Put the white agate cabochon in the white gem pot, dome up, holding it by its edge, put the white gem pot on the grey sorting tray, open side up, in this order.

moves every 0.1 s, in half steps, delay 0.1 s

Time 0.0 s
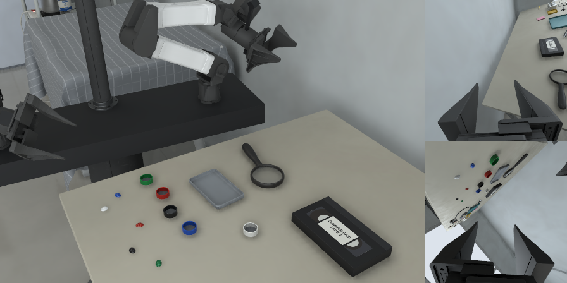C533 R416638470596518477529435571075 L545624550575540448435532431075

hold
R497500495500502500500 L497500495502504499500
R492500488500506500500 L491500487505510497500
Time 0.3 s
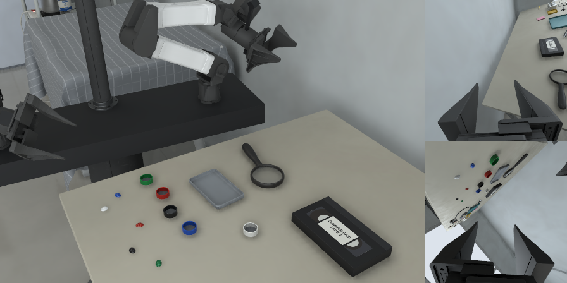C533 R416638470596518477529435571075 L545624550575540448435532431075

R483500475500512500500 L480504474513522494500
R470498459500520500500 L468508458523534488500
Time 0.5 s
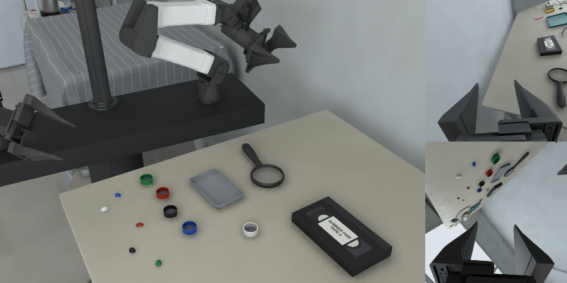C533 R415638469595518475531436570075 L544625548573541446432534435075

R461500450500524500500 L460510446531544482500
R458500447500526500500 L456508439533548477500
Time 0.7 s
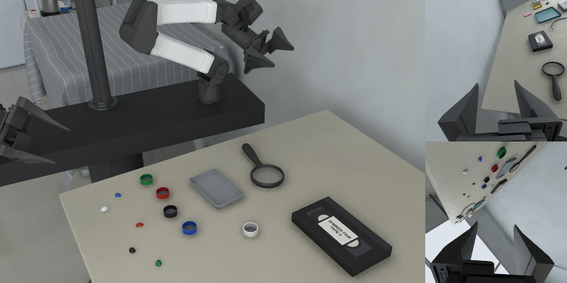C533 R412638464593518468536436568075 L541626544568543440427543447075

R461500453500524500500 L455510437532550475500
R466500463500520500500 L456512439532552475500
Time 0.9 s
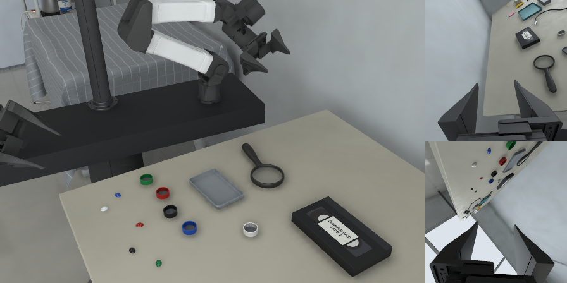C533 R408638459590518460542436564075 L536627538561545434423554465075

R476498474502512499500 L457514441531552473500
R486498485501508497500 L454518440529552472496
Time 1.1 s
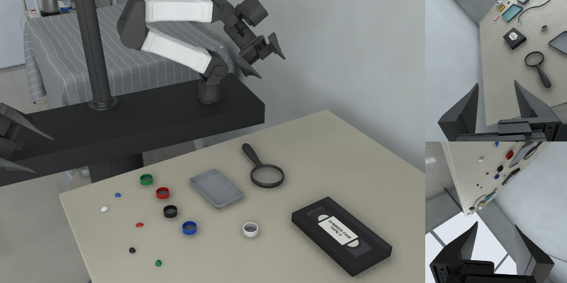C533 R405638456587518455546436562075 L532628532552547429423563485075

L453520438526552471500
L453522441524554472495
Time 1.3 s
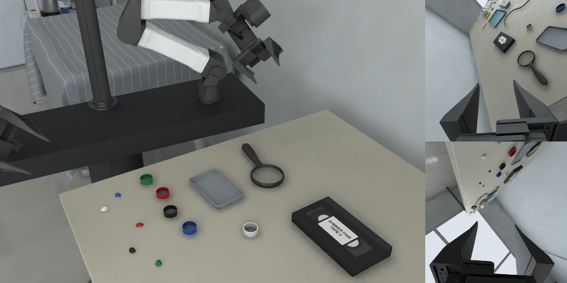C533 R404638455586518453546435561075 L528630526544549425429570504071

R497500499 L453522441524554472500
L450520440521552471496
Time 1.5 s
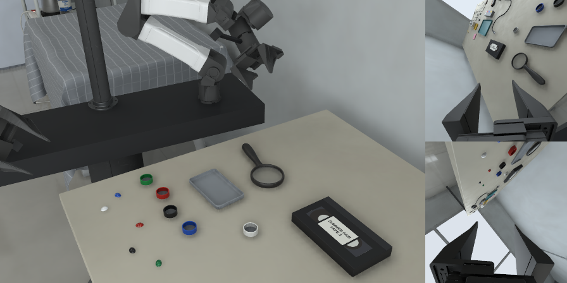C533 R404638455586517453546435561075 L523632520535551422438575522066

L449514438519554466500
L450512440515554463495
